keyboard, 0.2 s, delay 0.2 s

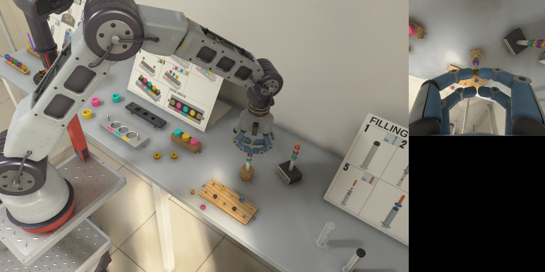R 157 736 692, 0 100 0, 98 0 -21, 7, tips 18 -12 131, 18 11 131, -18 9 130, -18 -8 130. Camera 1697, 1 71 71, 100 -2 0

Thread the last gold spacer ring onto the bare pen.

> f5 x3
